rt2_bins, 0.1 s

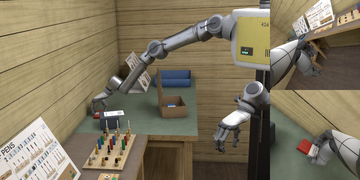R 445 -883 16, 2 -2 -100, 67 -75 3, 43, tips 14 21 134, 25 79 135, 7 80 135, -11 80 131. L 536 117 152, 9 -3 -100, -97 23 -9, 61, tips 12 -12 134, 25 -89 135, 7 -90 135, -11 -90 131. Base. Camera 1539 760 720, -63 -73 -27, -75 66 -5

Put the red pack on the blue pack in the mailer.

0 128 128 129 128 128 128 186 128 125 129 128 129 128 128 130 128 128 128 128 128 128 128 128 128 128 103 128 128 128 128 128 128 128 128 128 128 128 128 128 128 128
